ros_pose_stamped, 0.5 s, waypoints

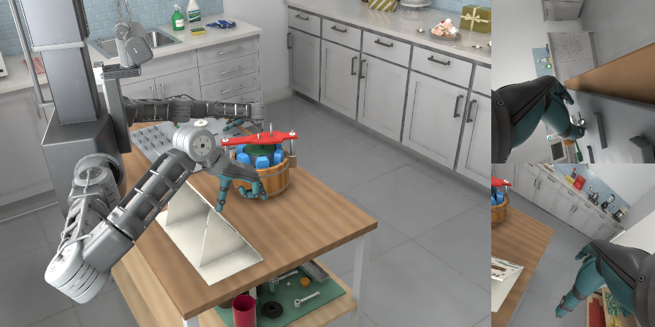R 399 -400 345, 0 0 -100, 98 18 0, 72, tips 15 -12 123, 16 105 124, 7 44 75, -10 40 66. L 500 668 27, -80 27 -54, -32 -95 0, 34, tips 14 -12 124, 15 -80 126, 6 -43 74, -10 -40 66. Base. Camera 266 -1372 1035, 13 85 -51, 98 -18 -6
right_pose: {position: {x: 0.3988, y: -0.4005, z: 0.3448}, orientation: {x: -0.642, y: -0.767, z: 0.002, w: 0.001}}
right_gripper: {position: 0.0716}
right_thumb: {thumb_x: 0.0151, thumb_y: -0.0122, thumb_z: 0.1230}
right_index: {index_x: 0.0156, index_y: 0.1052, index_z: 0.1236}
right_middle: {middle_x: 0.0066, middle_y: 0.0437, middle_z: 0.0746}
right_ring: {ring_x: -0.0100, ring_y: 0.0404, ring_z: 0.0661}
left_pose: {position: {x: 0.5004, y: 0.6684, z: 0.0265}, orientation: {x: -0.865, y: 0.143, z: 0.474, w: 0.077}}
left_gripper: {position: 0.0343}
left_thumb: {thumb_x: 0.0141, thumb_y: -0.0124, thumb_z: 0.1244}
left_index: {index_x: 0.0151, index_y: -0.0800, index_z: 0.1255}
left_middle: {middle_x: 0.0061, middle_y: -0.0432, middle_z: 0.0745}
left_ring: {ring_x: -0.0100, ring_y: -0.0402, ring_z: 0.0660}
base: {forward: 0.0000, left: 0.0000, turn_left: 0.000}

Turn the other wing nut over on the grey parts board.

right_pose: {position: {x: 0.3986, y: -0.4004, z: 0.3450}, orientation: {x: -0.642, y: -0.767, z: 0.002, w: 0.001}}
right_gripper: {position: 0.0714}
right_thumb: {thumb_x: 0.0148, thumb_y: -0.0119, thumb_z: 0.1227}
right_index: {index_x: 0.0157, index_y: 0.1054, index_z: 0.1235}
right_middle: {middle_x: 0.0066, middle_y: 0.0438, middle_z: 0.0745}
right_ring: {ring_x: -0.0100, ring_y: 0.0406, ring_z: 0.0655}
left_pose: {position: {x: 0.5003, y: 0.6687, z: 0.0263}, orientation: {x: -0.866, y: 0.143, z: 0.474, w: 0.078}}
left_gripper: {position: 0.0315}
left_thumb: {thumb_x: 0.0172, thumb_y: -0.0154, thumb_z: 0.1244}
left_index: {index_x: 0.0151, index_y: -0.0802, index_z: 0.1256}
left_middle: {middle_x: 0.0067, middle_y: -0.0432, middle_z: 0.0741}
left_ring: {ring_x: -0.0100, ring_y: -0.0402, ring_z: 0.0652}
base: {forward: 0.0000, left: 0.0001, turn_left: 0.000}
